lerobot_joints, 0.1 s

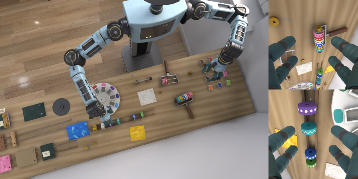R joints 52 75 -49 92 -93 74 12, 527 -416 113, 32 18 -93, -95 2 -32, 54, tips 19 -35 131, 19 35 131, -19 35 131, -19 -36 131. L joints 40 74 -24 126 -93 86 42, 443 258 201, 34 -26 -91, 94 1 35, 54, tips 19 35 131, 19 -35 131, -19 -35 131, -19 35 131. Torso joints 673. Base. Camera 515 -253 1164, -12 4 -99, 27 96 0
{"right_j1.pos": 52.1, "right_j2.pos": 75.4, "right_j3.pos": -48.9, "right_j4.pos": 92.0, "right_j5.pos": -92.9, "right_j6.pos": 73.7, "right_j7.pos": 12.0, "right_grip.pos": 49, "right_thumb_x.pos": 18.6, "right_thumb_y.pos": -35.3, "right_thumb_z.pos": 131.2, "right_index_x.pos": 18.6, "right_index_y.pos": 35.2, "right_index_z.pos": 131.4, "right_middle_x.pos": -18.6, "right_middle_y.pos": 35.0, "right_middle_z.pos": 130.9, "right_ring_x.pos": -18.6, "right_ring_y.pos": -35.5, "right_ring_z.pos": 131.4, "left_j1.pos": 40.5, "left_j2.pos": 74.2, "left_j3.pos": -24.3, "left_j4.pos": 126.3, "left_j5.pos": -92.8, "left_j6.pos": 85.9, "left_j7.pos": 42.1, "left_grip.pos": 48, "left_thumb_x.pos": 18.6, "left_thumb_y.pos": 34.9, "left_thumb_z.pos": 130.6, "left_index_x.pos": 18.6, "left_index_y.pos": -35.2, "left_index_z.pos": 131.0, "left_middle_x.pos": -18.6, "left_middle_y.pos": -34.9, "left_middle_z.pos": 131.0, "left_ring_x.pos": -18.6, "left_ring_y.pos": 34.6, "left_ring_z.pos": 130.7, "t1.pos": 673.1, "forward.pos": 0.0, "left.pos": 0.0, "turn_left.pos": 0.0}

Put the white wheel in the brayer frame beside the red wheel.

{"right_j1.pos": 53.0, "right_j2.pos": 71.3, "right_j3.pos": -48.7, "right_j4.pos": 77.0, "right_j5.pos": -92.5, "right_j6.pos": 73.8, "right_j7.pos": -1.2, "right_grip.pos": 48, "right_thumb_x.pos": 18.6, "right_thumb_y.pos": -35.9, "right_thumb_z.pos": 131.3, "right_index_x.pos": 18.6, "right_index_y.pos": 34.8, "right_index_z.pos": 131.4, "right_middle_x.pos": -18.6, "right_middle_y.pos": 35.3, "right_middle_z.pos": 131.7, "right_ring_x.pos": -18.6, "right_ring_y.pos": -35.4, "right_ring_z.pos": 131.4, "left_j1.pos": 40.5, "left_j2.pos": 74.1, "left_j3.pos": -24.3, "left_j4.pos": 126.3, "left_j5.pos": -92.8, "left_j6.pos": 85.9, "left_j7.pos": 42.1, "left_grip.pos": 49, "left_thumb_x.pos": 18.6, "left_thumb_y.pos": 35.8, "left_thumb_z.pos": 130.4, "left_index_x.pos": 18.6, "left_index_y.pos": -35.4, "left_index_z.pos": 131.0, "left_middle_x.pos": -18.6, "left_middle_y.pos": -35.1, "left_middle_z.pos": 131.0, "left_ring_x.pos": -18.6, "left_ring_y.pos": 35.4, "left_ring_z.pos": 130.8, "t1.pos": 673.1, "forward.pos": -0.1, "left.pos": -0.2, "turn_left.pos": 0.0}
